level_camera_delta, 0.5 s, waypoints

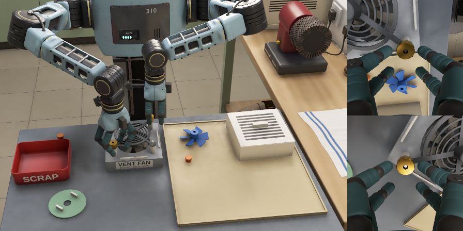R -162 882 1012, 0 100 0, 76 0 65, 35, tips 19 -25 131, 19 25 131, -19 25 131, -19 -25 131. L -52 883 1154, 0 100 0, 3 0 100, 35, tips 18 25 131, 19 -26 131, -19 -25 131, -19 25 131. Base. Camera 977, 0 61 79, 100 0 0

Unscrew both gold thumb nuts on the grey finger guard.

R483500496500617500485t500509500i500492500m500492500r500508500 L490501484499617500485t500492500i500508500m500508500r500493500 B500500500
